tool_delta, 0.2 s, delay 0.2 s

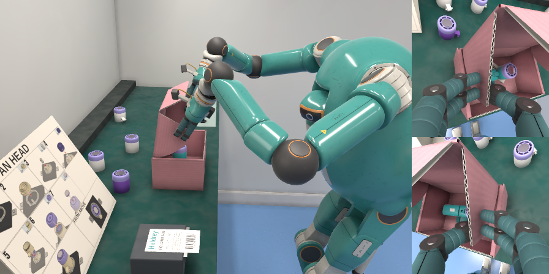R -55 420 1228, -42 83 -37, -17 33 93, 0, tips 0 -9 146, 12 7 146, -12 7 146. L -60 417 1005, -42 81 41, 25 -33 91, 0, tips 0 9 146, 12 -7 146, -12 -7 145. Base. Camera 607, 1 39 92, 100 -2 0

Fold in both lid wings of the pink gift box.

R489491509499518512500t500515492i500491496m500489495 L489510510501518488500t500485492i500511496m500509497 B500500500
